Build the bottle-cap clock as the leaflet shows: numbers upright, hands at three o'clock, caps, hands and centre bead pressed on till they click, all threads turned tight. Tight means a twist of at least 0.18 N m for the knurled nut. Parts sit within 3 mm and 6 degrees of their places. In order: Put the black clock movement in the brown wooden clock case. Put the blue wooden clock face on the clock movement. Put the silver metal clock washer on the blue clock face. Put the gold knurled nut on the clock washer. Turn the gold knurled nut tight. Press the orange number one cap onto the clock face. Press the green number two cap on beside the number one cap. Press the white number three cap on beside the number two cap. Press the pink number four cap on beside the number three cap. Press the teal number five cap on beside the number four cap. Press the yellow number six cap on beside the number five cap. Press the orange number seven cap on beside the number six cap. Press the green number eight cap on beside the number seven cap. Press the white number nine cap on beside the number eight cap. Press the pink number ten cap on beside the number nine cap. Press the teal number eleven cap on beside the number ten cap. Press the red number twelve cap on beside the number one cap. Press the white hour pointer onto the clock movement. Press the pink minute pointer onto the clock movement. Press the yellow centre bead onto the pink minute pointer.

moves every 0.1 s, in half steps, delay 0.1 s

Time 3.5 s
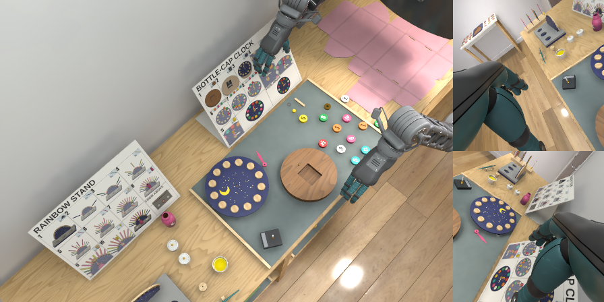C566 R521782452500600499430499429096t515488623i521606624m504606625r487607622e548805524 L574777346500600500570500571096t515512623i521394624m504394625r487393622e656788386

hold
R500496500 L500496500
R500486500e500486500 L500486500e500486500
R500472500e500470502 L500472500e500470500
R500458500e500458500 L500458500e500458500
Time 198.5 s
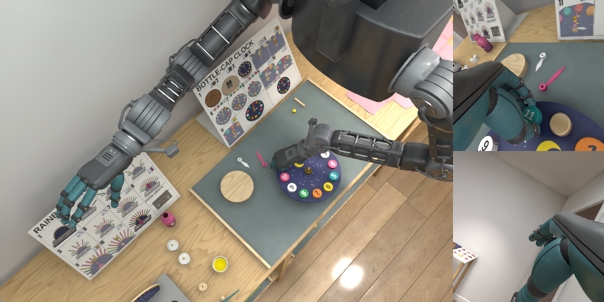C566 R422698304460567437457426448096t515488623i521606624m504606625r487607622e457741418 L528847387500600499598500519024t514473624i523434625m505434624r490457556e635778360

L502500500
L502498500
L502498500
hold
hold
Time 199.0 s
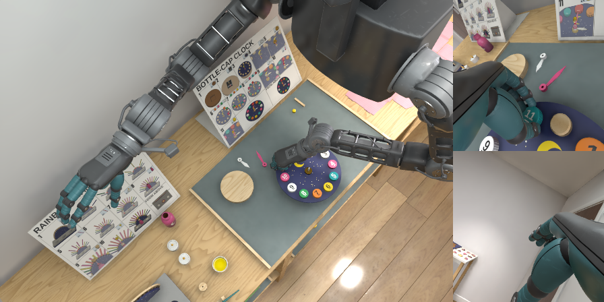C566 R422698304460567437457426448096t515488623i521606624m504606625r487607622e457741418 L528847387500600499598500519023t515472624i523434625m505433625r490457556e635778360

L502498500t500485496i499508498m500507497
L502494500t500501500i500501500m500501500
L502476500t500502500i500498500m500498500e501498490
L508460504500504500500t500504500i500496500m500496500
L533460522500522500500t500510500i500490500m500490500r500501502
L561472543500542500500i500491500r500501505
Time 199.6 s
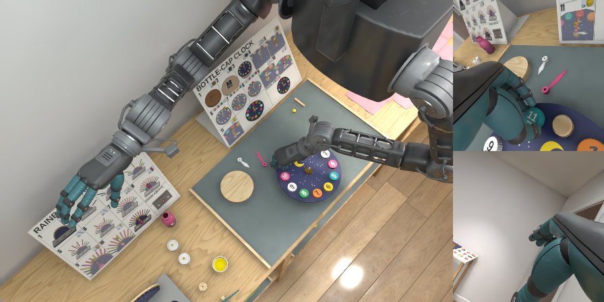C566 R422698304460567437457426448096t515488623i521606624m504606625r487607622e457741418 L529842387500600499598500518028t515475624i523432625m505431625r490457556e636777358

L579492554500554500500t500506500m501495500r500501505
L585508555500558500500r500501505
L587518559500560500500r500501505
L587520559500560500500r500501504
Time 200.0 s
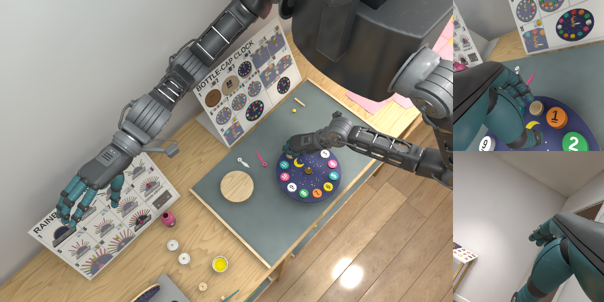C566 R422698304460567437457426448096t515488623i521606624m504606625r487607622e457741418 L546840398500600499598500478046t515484624i523423625m506423625r490458562e645769345

L585524557502558500500r500501503
L579528552502554498500e490486457
L556534535500538498500e484496473
L527536518500520500500e485504489
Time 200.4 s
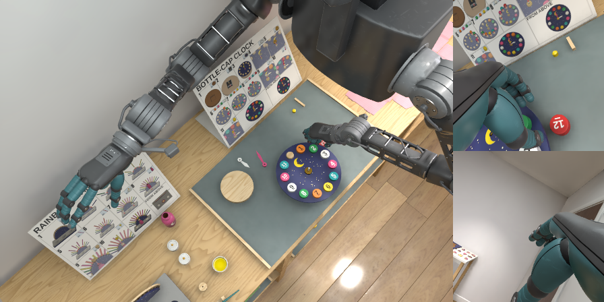C566 R422698304460567437457426448096t515488623i521606624m504606625r487607622e457741418 L563845409499600499581500441046t515484624i523423625m506423625r490460566e644766337

L509524510
L502510502
hold
hold
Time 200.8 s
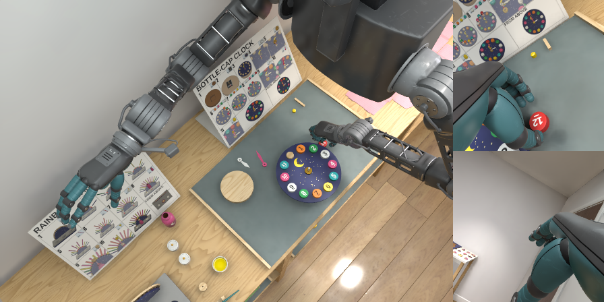C566 R422698304460567437457426448096t515488623i521606624m504606625r487607622e457741418 L565849411499600499578500437046t515484624i523423625m506423625r490460566e643767337

L500514500t500495500i500505500m500505500
L500526498
L500528500i500505500m500505500
L500520500t500496500i500505500m500505500
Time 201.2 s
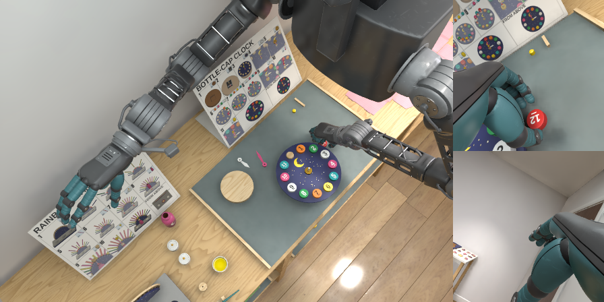C566 R422698304460567437457426448096t515488623i521606624m504606625r487607622e457741418 L565853411499600499578500438037t515480624i523427625m506427625r490460566e642767338

L500512500i500505500m500505500
L500506500t500497500i500505500m500505500
Lt500497500i500505500m500505500
Lt500496500i500505500m500505500
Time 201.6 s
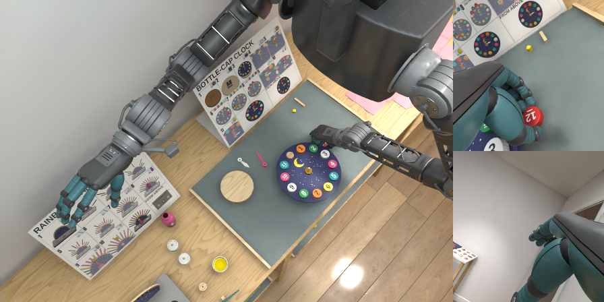C566 R422698304460567437457426448096t515488623i521606624m504606625r487607622e457741418 L565855411499600499578500438029t515477624i523433625m506433625r490460566e642768338

Li500502499m500502499
Lt502483496i499506498m500506497r500500498
Lt503472491i498512496m499511495r500500497
Lt503470489i498514495m499513494
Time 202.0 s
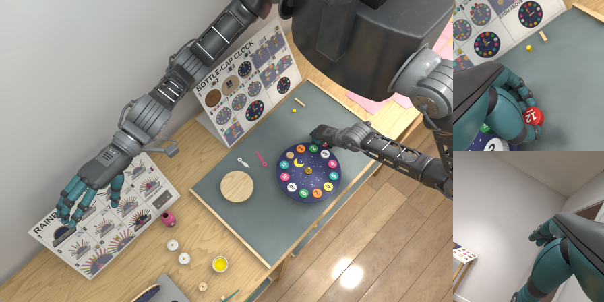C566 R422698304460567437457426448096t515488623i521606624m504606625r487607622e457741418 L565855411499600499578500438025t515474624i523434625m506435625r490460564e642768338

Lt503470489i498516495m499515494r500500497
L500496500r500500497
L500478500
L500456500500502500500r500500497
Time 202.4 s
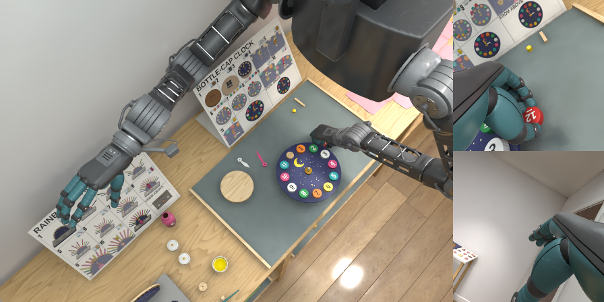C566 R422698304460567437457426448096t515488623i521606624m504606625r487607622e457741418 L565853411499600499578500438023t515473624i523435625m505435625r490460561e642767338

L498432498500510500500
L492422496500522500500
L483444491500544500500t502471489r500499498
L475478489500566498500
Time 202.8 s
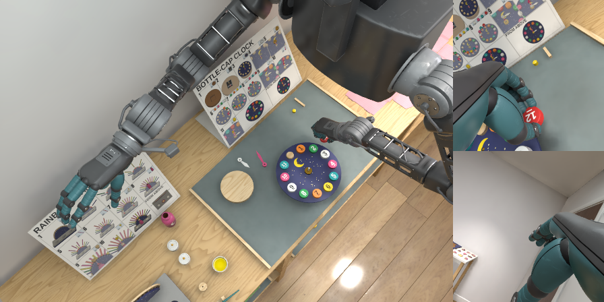C566 R422698304460567437457426448096t515488623i521606624m504606625r487607622e457741418 L564840410499600499567500425023t515473624i523435625m505435625r490459558e638765329

L471498486500578498500
L471504486500580498500r500499499
L473504486500580498500
L471504486502582498500
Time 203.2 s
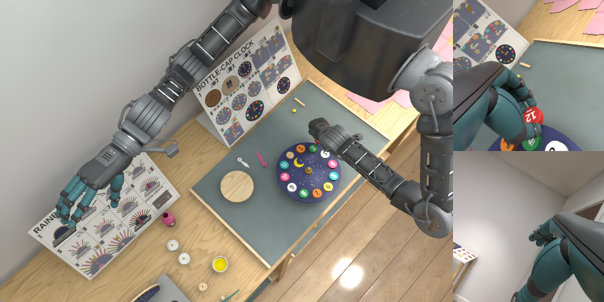C566 R422698304460567437457426448096t515488623i521606624m504606625r487607622e457741418 L558840408499600499516499401023t515473624i523435625m505435625r490458556e610763316

L469504486502582498500
L469504486500580498500
L469504488500580498500
L469504488500580498500
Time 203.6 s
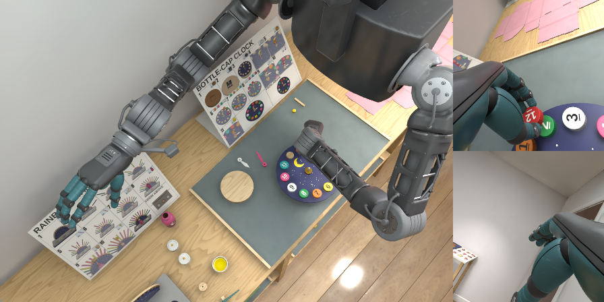C566 R422698304460567437457426448096t515488623i521606624m504606625r487607622e457741418 L552840405499600500459499409023t515473624i523435625m505435625r490458556e584759315

L469504488500580500500t501471490r500499499
L469502488500580500500
L469502488500580500500
L469502488500578498500
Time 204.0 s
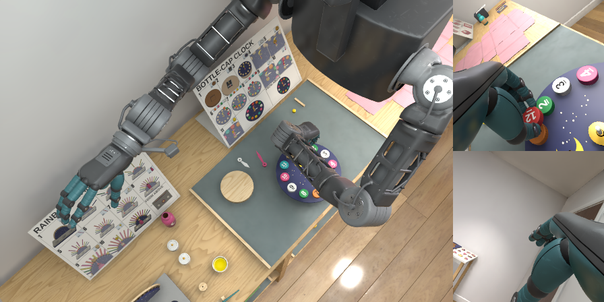C566 R422698304460567437457426448096t515488623i521606624m504606625r487607622e457741418 L546841403499600500420499440023t514474624i523435625m505435625r490457555e570757321

L469502488498578498500e439498556
L469502488498580500500e453504557
L471502490500580500500e475516556
L471502490500580500500e493530554
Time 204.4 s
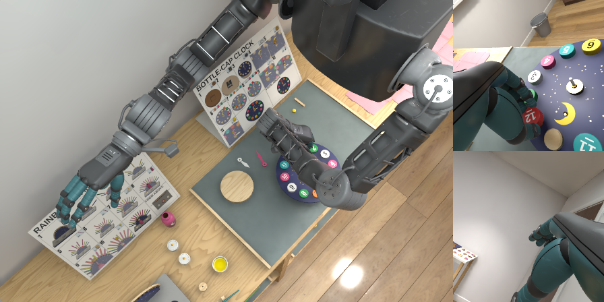C566 R422698304460567437457426448096t515488623i521606624m504606625r487607622e457741418 L539841400500600501400500501023t514474624i523435625m505435625r490457555e556757335

L471504490500578502500e507536552
L471504492498574502500e511532545
L478506493498560502500e510524533
L486510495498540502500e507518522
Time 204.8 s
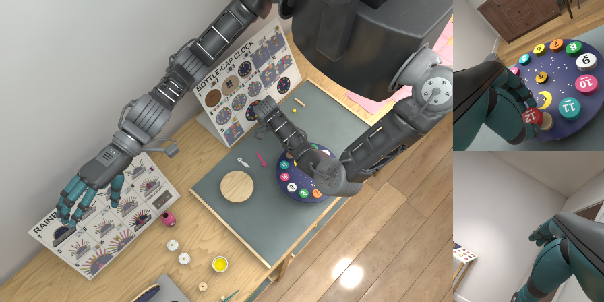C566 R422698304460567437457426448096t515488623i521606624m504606625r487607622e457741418 L534842399500600501414500550023t514474624i523436625m505435625r490457555e557764344

L494508496498520502500e505510512
hold
L500500500500502500500
L500500500500500500500
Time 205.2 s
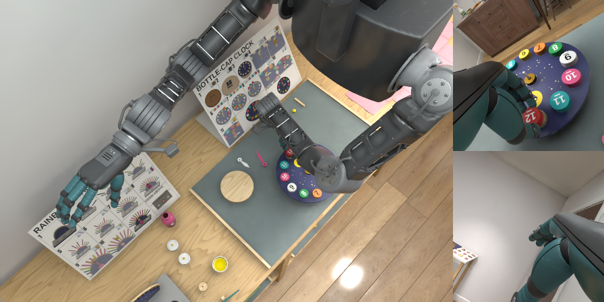C566 R422698304460567437457426448096t515488623i521606624m504606625r487607622e457741418 L533843398500600501419499558023t514474624i523436625m505435625r490457555e558765345

hold
L500502496500504500500
L502502492500506500500e510506497
L502504494e516512501
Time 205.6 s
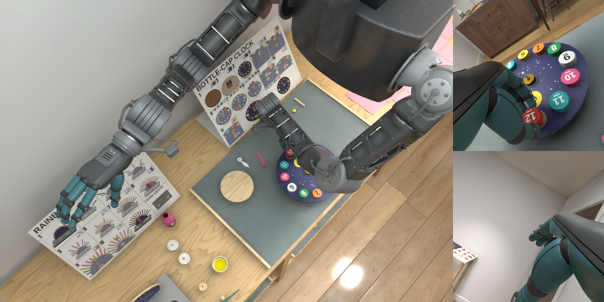C566 R422698304460567437457426448096t515488623i521606624m504606625r487607622e457741418 L533843397500600500420500560023t514474624i523436625m505435625r490457555e559765345

L502508498500502500500e516514505
L498510500e512512507
L500512500e513512509
L500512500e513510509
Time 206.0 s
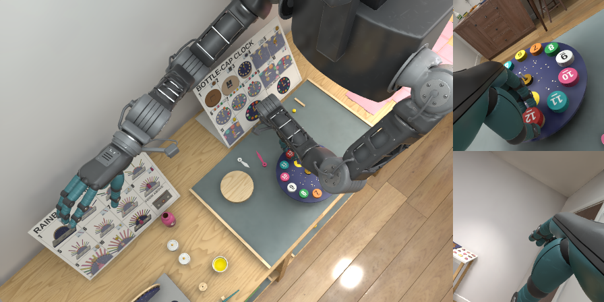C566 R422698304460567437457426448096t515488623i521606624m504606625r487607622e457742418 L533845397500600500421500561023t514474624i523436625m505435625r490457555e561767346

L500512500e513510509
L498512500e513510509
L500510500e512512507
L500512500500500502500e512512507
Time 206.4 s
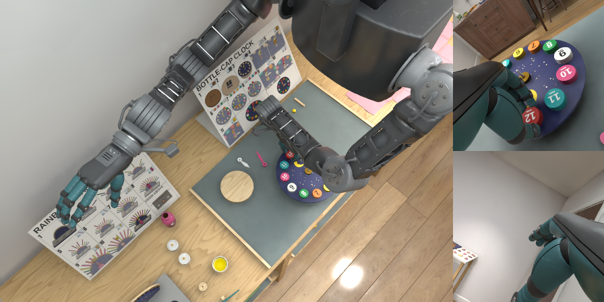C566 R422698304460567437457426448096t515488623i521606624m504606625r487607622e457741418 L533847397500600500421500561023t514474624i523435625m505435625r490457555e564770348

L500514500e513510509
Lt504471489m501515494
hold
L502504500
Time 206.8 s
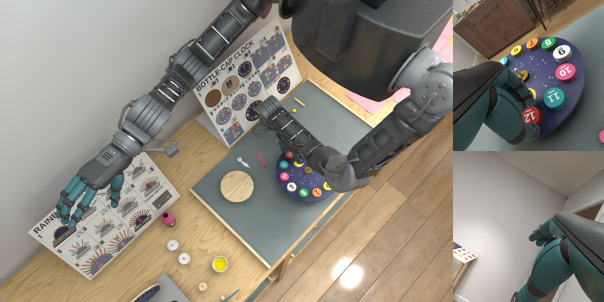C566 R422698304460567437457426448096t515488623i521606624m504606625r487607622e457741418 L533847397499600500421499561024t514474624i524436625m507435625r490457555e566771349

L500500500e510508503
L500498500e514510505
L500496500e512510505
Le506504504
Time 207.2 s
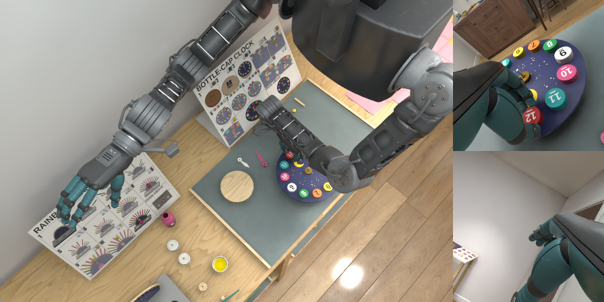C566 R422698304460567437457426448096t515488623i521606624m504606625r487607622e457742418 L533847397499600500421499561023t514474624i524436625m507435625r490457555e567772350

hold
hold
hold
L498498500t503477493i498512497m499511496
L498494500t501492498i499504499m500504499e508506504
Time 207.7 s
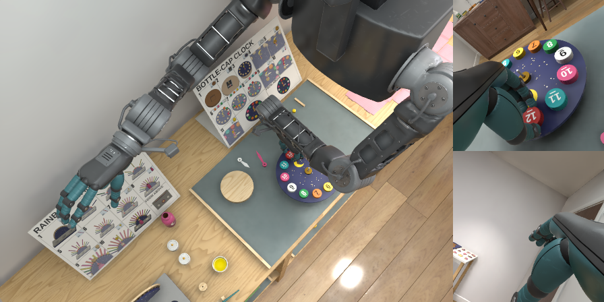C566 R422698304460567437457426448096t515488623i521606624m504606625r487607622e457741418 L533846397499600500421499561024t515474624i524435625m507435625r490457555e568773350

L500488500t500501500i500499500m500499500
L502480502t500503500i500497500m500497500
L498478500t500505500i500496500m500495500e489490489
L498480500t500508500i500491500m500491500r500502504e481486487
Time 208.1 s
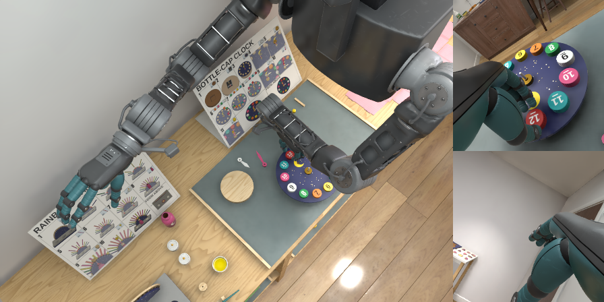C566 R422698304460567437457426448096t515488623i521606624m504606625r487607622e457741418 L533843397499600500421499561030t515477624i524432626m507432625r490457555e569773349

L500488500t500506500r500503506e487490491
Lt500503500r500502508
Lm499499500
Lt500499500r500500504
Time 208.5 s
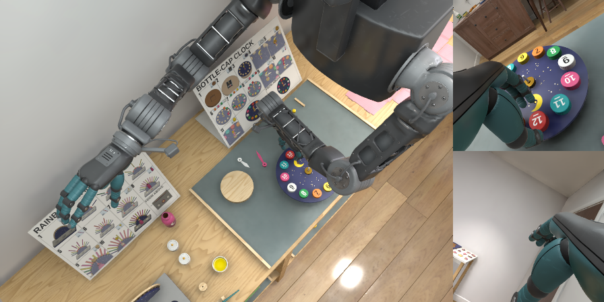C566 R422698304460567437457426448096t515488623i521606624m504606625r487607622e457741418 L533841397499600500421499561043t515483624i524425626m507424625r490460563e567771348

hold
Lt500503501i499496501m500504498
Lt500512502i497486502m499518488r500500501
Lt500522501i495476500m499530468
Lt501525498i493477497m500525459
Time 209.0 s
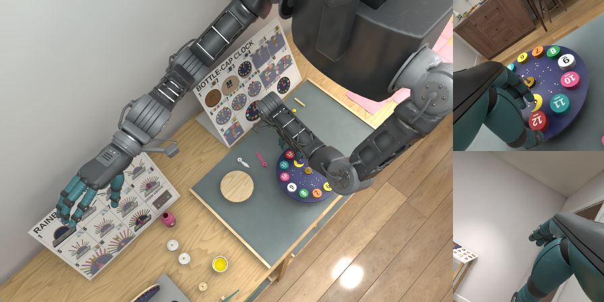C566 R422698304460567437457426448096t515488623i521606624m504606625r487607622e457741418 L533841397499600500421499561049t515490626i522414627m505438617r490460566e567771348

Lt500518497i494485496m501512465
Lm501502485
Lt500503499m501501494
Lm500500496
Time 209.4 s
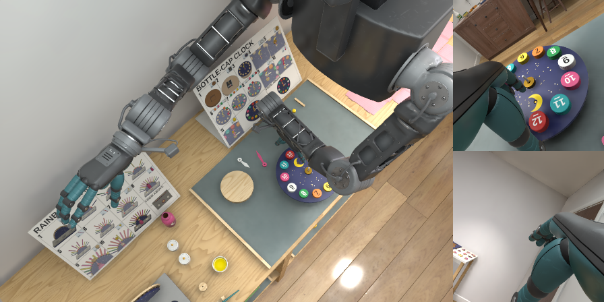C566 R422698304460567437457426448096t515488623i521606624m504606625r487607622e457741418 L533841397499600500421499561071t515512623i515395624m506456578r490460566e567771348

hold
Lm500500498
hold
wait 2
L500496500t500496501i500504501
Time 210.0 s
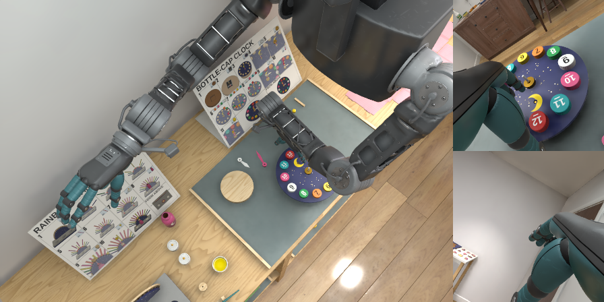C566 R422698304460567437457426448096t515488623i521606624m504606625r487607622e457741418 L533841397499600500421499561071t515512623i515395624m506457574r490460566e567771348

L500478500t500498501i500503501e481484485
L500460500e466470474
L498450498e460464470
L500454500500500498500e467468476
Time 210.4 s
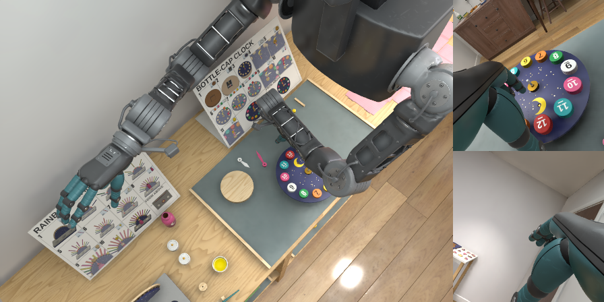C566 R422698304460567437457426448096t515488623i521606624m504606625r487607622e457741418 L533834397499600500421499561068t515510624i515397625m506457574r490460566e562767343

L500470500e479480487
Le492492496
hold
hold
B501500500
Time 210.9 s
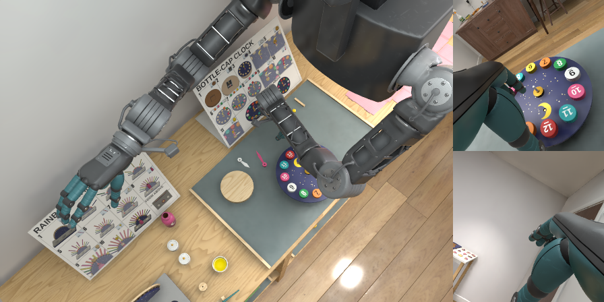C566 R422698304460567437457426448096t515488623i521606624m504606625r487607622e457741418 L533831397500600500421500561068t515510624i515397625m506457574r490460566e559764342

B510500500
B524500500
B538500500
B543500500
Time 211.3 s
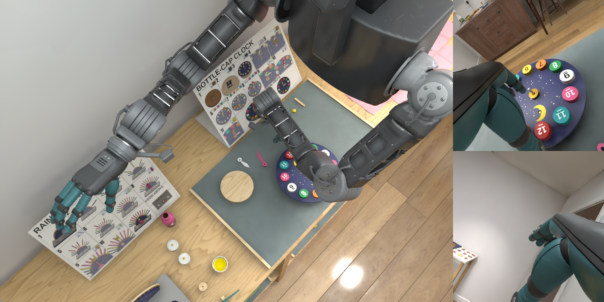C566 R418698300460567437457426448096t515488623i521606624m504606625r487607622e454741415 L529831393500600500421500561068t515510624i515397625m506457574r490460566e556764339

B537500500
B522500500
hold
hold
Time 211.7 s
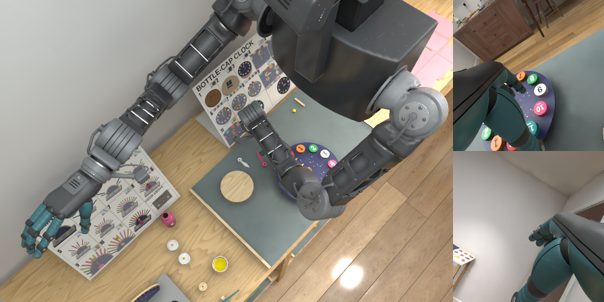C566 R408697290460567437457426448096t515488623i521606624m504606625r487607622e444741404 L519831383499600500421500561068t515510624i515397625m506457574r490460566e546764328

hold
hold
hold
hold
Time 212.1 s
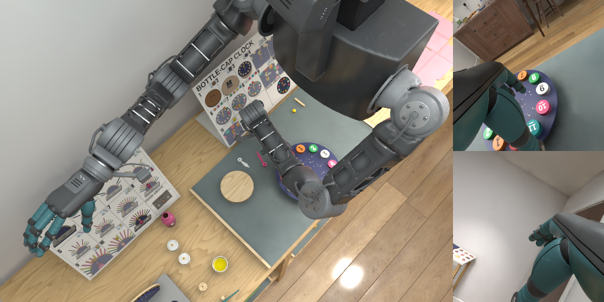C566 R408698291460567437457426448096t515488623i521606624m504606625r487607622e444741405 L520831384500600500421500561068t515510624i515397625m506457574r490460566e546764329

L490508505500486500500t500491501i500509501
L476516509500468500500t500486500i500515497e513520523
L463526516500446500500t500488498i500513495
L455532521500432500500t500491493i500512485
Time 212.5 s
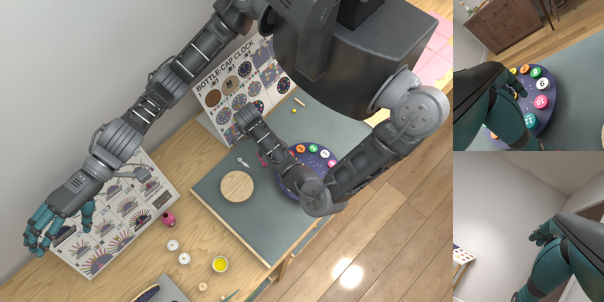C566 R408698291460567437457426448096t515488623i521606624m504606625r487607622e444741405 L516834386500600500409500543047t515497624i515412622m506457574r490460566e548767333

L447536521500426500500t500490487i501511485
L445538523500424500500t501490485i502510489e492506537
L447538523500422502500t501488488i501509496e492504533
L447536523500422502500t501489494i500505499
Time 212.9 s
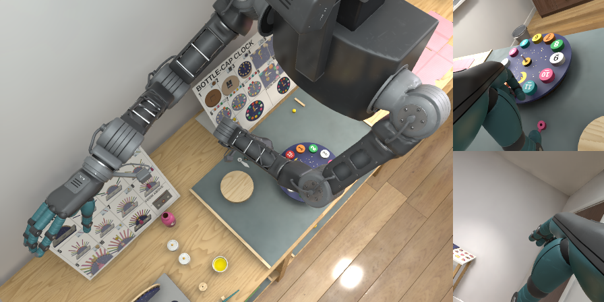C566 R408698291460567437457426448096t515488623i521606624m504606625r487607622e444741405 L505842390501600500401501488028t516484608i517426608m506457574r490460566e546769341

L447536523500424502500t500496500i500501500e493500526
L447538523500424502500t500498499i501505498m500500499r500500499e487496515
L445536521500424502500t500501500i500502500m500500501r500500501e488494509
L447534519500426502500t500498499r500500501e492496506
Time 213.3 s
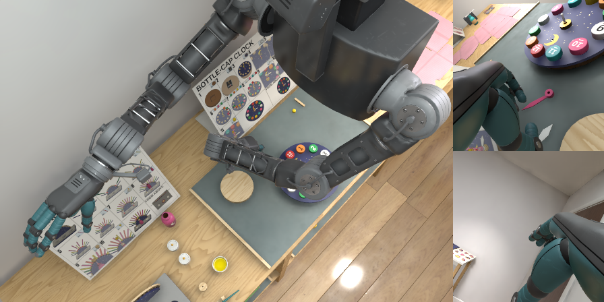C566 R408698291460567437457426448096t515488623i521606624m504606625r487607622e444742405 L494850395501600500422501438019t516478606i517431606m506457574r490460566e544768346

L459528516500442502500i500502500m500500501r500500501e494494500
L471520512500460502500t501493498i501508498m500500497r500500497e494492496
L484510505500478504500t501499500i500499500m500500499r500500499e498496494
Le502500496
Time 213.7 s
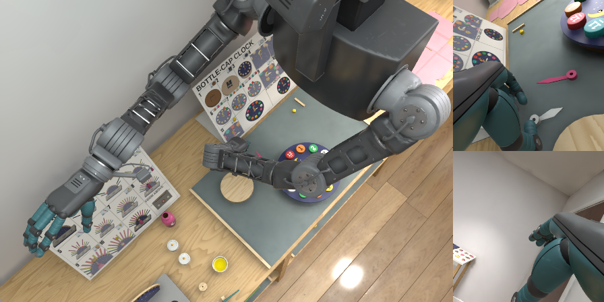C566 R408698291460567437457426448096t515488623i521606624m504606625r487607622e444741405 L487854398500600500446500416013t517474605i518435606m506457573r490460565e542767347

Lt500502501
Lm500500501r500500501
hold
L500500500e489492489
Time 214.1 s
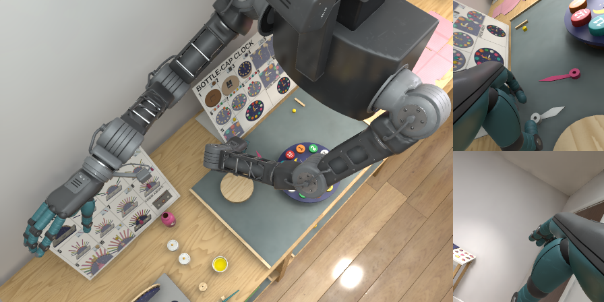C566 R408698291460567437457426448096t515488623i521606624m504606625r487607622e444741405 L487854398500600500446500416017t517476606i517430607m506457574r490460566e543767346

Le479482479
Le475474477
L500500498e473472482
Le473472484
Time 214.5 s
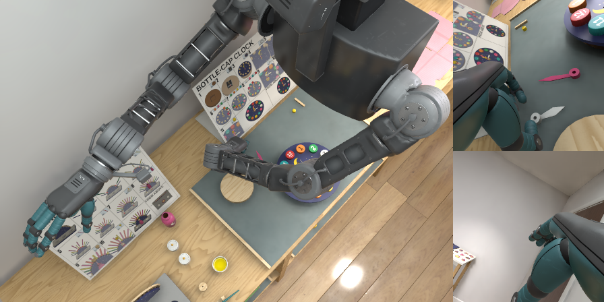C566 R408698291460567437457426448096t515488623i521606624m504606625r487607622e444741405 L487854398499600500446499416017t517476606i517430607m506457574r490460566e538762342

Le473472486
L500500500e471470490
Lt500499500i500501501e472470494
L500510498t500495500i500504501
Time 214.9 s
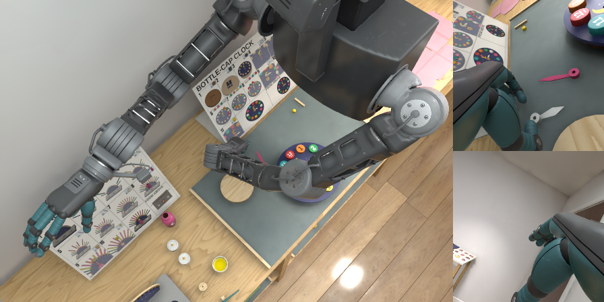C566 R408698291460567437457426448096t515488623i521606624m504606625r487607622e444741405 L487854398499600500446499416017t517476606i517430607m506457574r490460566e532756340

L500522498502500500500i500505500
L502528500i501505500
L500524500i501505500
L498516500i501505500
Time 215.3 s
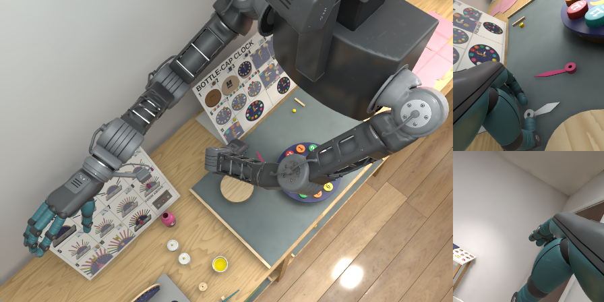C566 R408698291460567437457426448096t515488623i521606624m504606625r487607622e444741405 L487859398499600501446500416009t517471607i518436608m506457574r490460566e533758345

Lt500498500i500505500
Lt500497500i500505500
Lt500496500i500505500
Lt500499500i500501500
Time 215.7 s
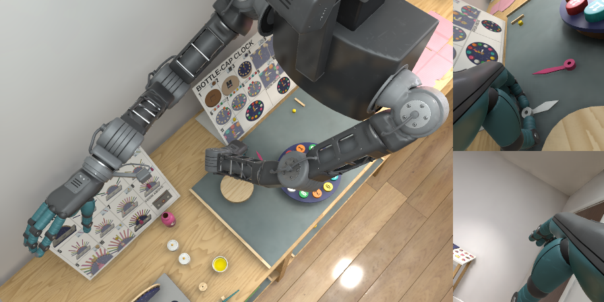C566 R408698291460567437457426448096t515488623i521606624m504606625r487607622e444741405 L487860398499600501446500416005t517469607i518441608m506457574r490460566e533758346

Lt501493496i501508495m500500498r500500498
Lt502485491i503514490m500500497r500500497
Lt503481489i504518488m500500497r500500497
Lm500500497r500500497
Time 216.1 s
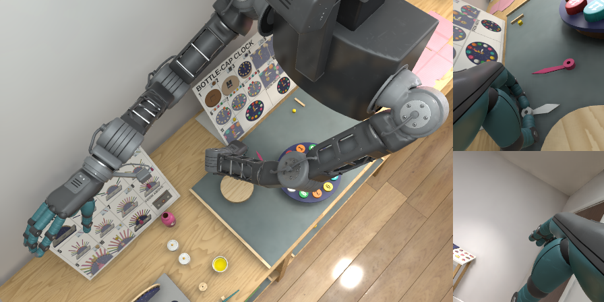C566 R408698291460567437457426448096t515488623i521606624m504606625r487607622e444741405 L487860398499600501446500416003t517467606i519442608m506457571r490460563e533758346

Lt502485492i502516491m500500497r500500497
L502488500t502489495i502512494m500500497r500500497
L506470500500498500500t502491496i502510495m500500497r500500497e512502459
L520458493500488498500i501510494m500500497r500499497e534508428
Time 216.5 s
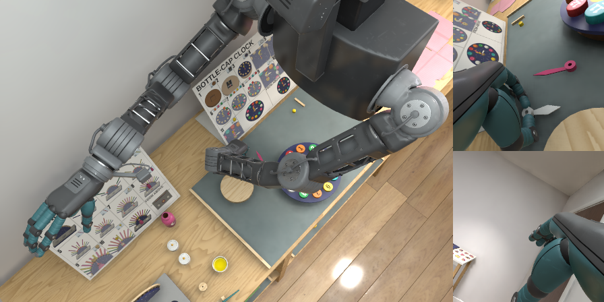C566 R408698291460567437457426448096t515488623i521606624m504606625r487607622e444741405 L487858398499600501446500416003t517467607i520442608m506457568r490460560e533758344

L539454488500474498500t502491495m500500497r500499497e557514403
L555452485500462500500t502489494i501512493m500500497e576516394
L573458480500450500500t502487493i502514492m500499498r500499498e596514388
L589466477500440500500t503485492i501515490m500499498
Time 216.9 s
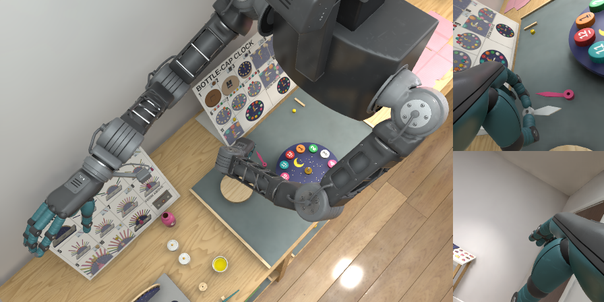C566 R408698291460567437457426448096t515488623i521606624m504606625r487607622e444741405 L498847394499600500470499405002t517467606i522442608m506456564r490458556e548761320

L601472474502434500500t503483490i500517488m500499499r500498499
L603472476502432500500t503481488i504519487m500499499
L603474478502432500500t503480487i505520486
L601474480502432500500
